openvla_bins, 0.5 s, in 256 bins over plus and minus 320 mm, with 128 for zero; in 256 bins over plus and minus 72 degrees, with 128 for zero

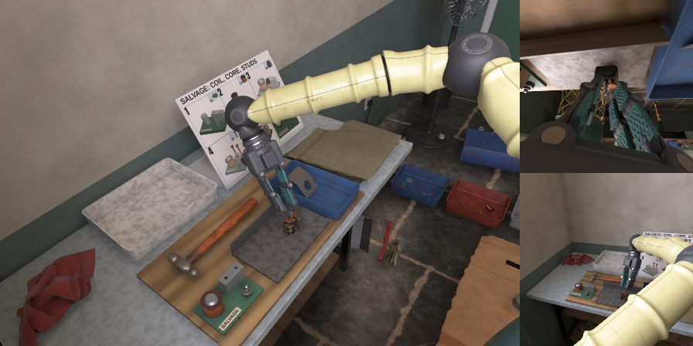R 58 67 895, 43 89 15, 85 -45 26, 22. Camera 718, -8 -78 -62

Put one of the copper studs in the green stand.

135 126 126 166 169 165 50
